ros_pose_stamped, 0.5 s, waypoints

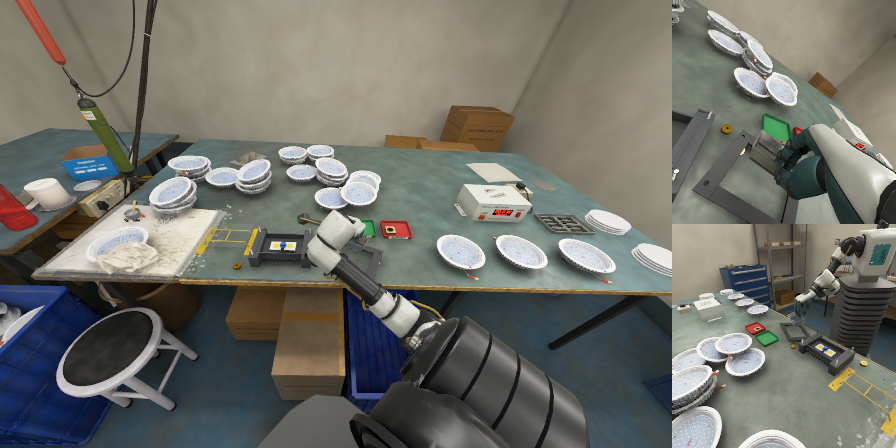R 412 -468 123, 7 -16 -99, 40 -90 17, 0, tips 15 40 123, 24 53 125, 6 52 125, -10 41 57, -22 41 52. Base. Head -45 38. Camera 87 -66 643, 51 -55 -66, -70 -71 5
pose: {position: {x: 0.4122, y: -0.4681, z: 0.1234}, orientation: {x: 0.975, y: 0.206, z: 0.019, w: 0.084}}
gripper: {position: 0.0000}
thumb: {thumb_x: 0.0150, thumb_y: 0.0398, thumb_z: 0.1234}
index: {index_x: 0.0236, index_y: 0.0530, index_z: 0.1249}
middle: {middle_x: 0.0055, middle_y: 0.0522, middle_z: 0.1250}
ring: {ring_x: -0.0103, ring_y: 0.0415, ring_z: 0.0569}
little: {little_x: -0.0217, little_y: 0.0414, little_z: 0.0517}
base: {forward: 0.0000, left: 0.0000, turn_left: 0.000}
head: {pan: -0.784, tilt: 0.662}

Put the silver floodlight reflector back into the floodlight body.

pose: {position: {x: 0.4951, y: -0.4028, z: 0.1603}, orientation: {x: 0.949, y: 0.301, z: 0.019, w: 0.096}}
thumb: {thumb_x: 0.0168, thumb_y: 0.0505, thumb_z: 0.1197}
index: {index_x: 0.0225, index_y: 0.0480, index_z: 0.1230}
middle: {middle_x: 0.0052, middle_y: 0.0467, middle_z: 0.1221}
ring: {ring_x: -0.0102, ring_y: 0.0423, ring_z: 0.0561}
little: {little_x: -0.0216, little_y: 0.0422, little_z: 0.0508}
base: {forward: 0.0000, left: -0.0001, turn_left: 0.000}
